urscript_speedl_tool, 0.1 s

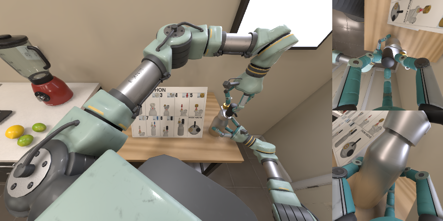R 315 531 395, -71 -3 70, 70 2 71, 62, tips 0 -63 146, 16 21 143, -18 22 143. L 300 340 350, 0 100 1, -65 -1 76, 38, tips 0 27 147, 23 -14 147, -23 -14 147. Base. Head 33 47. Camera 1426, 0 73 68, 100 0 0

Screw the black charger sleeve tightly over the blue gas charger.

speedl(in_tool([0.000, 0.000, 0.000, 0.00, 0.00, 0.00]), a=5) # right
rq_move(170) # right
set_thumb([0.000, 0.000, 0.000]) # right
set_index([0.000, 0.000, 0.000]) # right
set_middle([0.000, 0.000, 0.000]) # right
speedl(in_tool([0.001, -0.005, 0.015, 0.05, -0.04, -1.50]), a=5) # left
rq_move(186) # left
set_thumb([0.000, 0.000, 0.000]) # left
set_index([0.000, 0.000, 0.000]) # left
set_middle([0.000, 0.000, 0.000]) # left
set_base([0.000, 0.000, 0.00])
set_head([0.00, 0.00])
